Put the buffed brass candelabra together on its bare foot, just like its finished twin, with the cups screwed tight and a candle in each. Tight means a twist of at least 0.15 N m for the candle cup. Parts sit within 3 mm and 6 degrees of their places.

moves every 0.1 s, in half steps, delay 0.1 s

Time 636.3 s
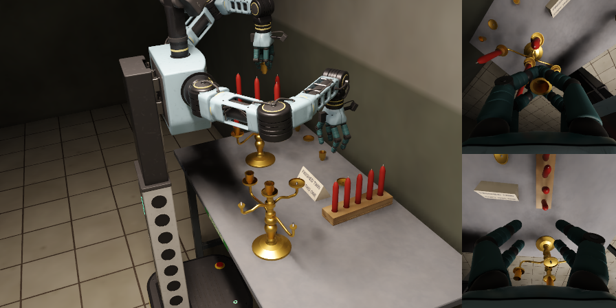C530 R572693595500600500544500410050t519467631i519533631m481533631r481467631e521641538 L523655683501600501463501407000t520503630i519496630m481495630r481509630e477608744

hold
L496500497498498501500
Lt499494497i500511495m500511495r500488495
hold
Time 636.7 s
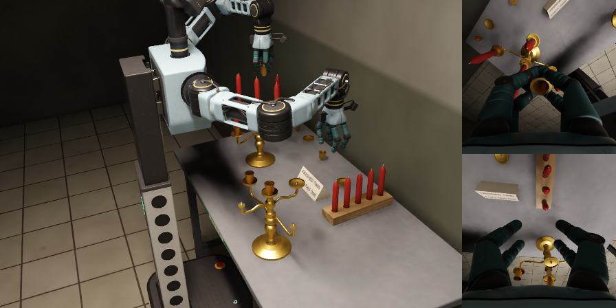C530 R572693595500600500544500410050t519467631i519533631m481533631r481467631e521641538 L523655682500600500464500407000t520503630i519496630m481495630r481509630e478608743

Lr500488495
B500495500
Li500511494 B499487500
B499478500
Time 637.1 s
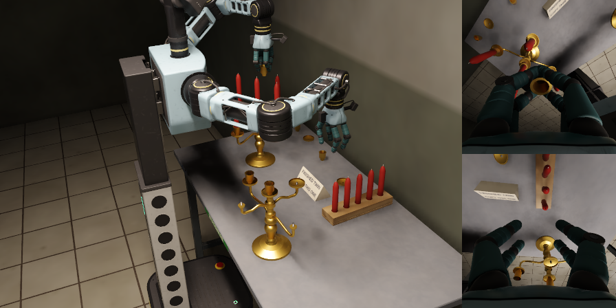C530 R573692594500600499544500410050t519467631i519533631m481533631r481467631e521641536 L523655681500600500464500407000t520503630i519496630m481495630r481510630e478608741

B498469499
B498460499
B497453499
B497447500
